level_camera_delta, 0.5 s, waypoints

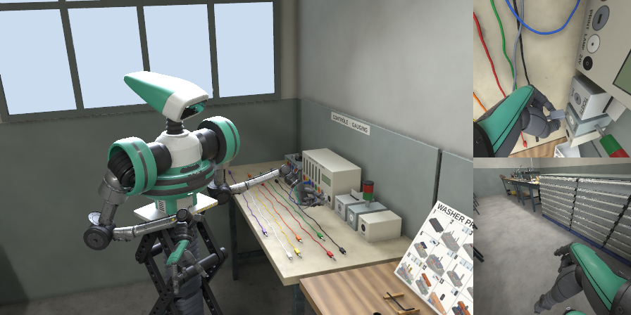R -186 759 1096, 43 80 -41, -70 1 -72, 72, tips 15 -12 123, 15 106 124, 6 43 74, -10 40 66, -22 39 60. L 357 760 1682, 80 12 -59, 6 -99 -12, 6, tips 14 -31 125, 16 -59 126, 6 -45 63, -10 -43 56, -22 -42 51. Base. Camera 850, -1 30 95, 100 5 0

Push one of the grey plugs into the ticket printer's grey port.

R500500500500500500499t500500500i500500500m500500500r500500500l500500500 L538537505486500497494t501485495i502515495m500500501r500500500l500500500 B500500500
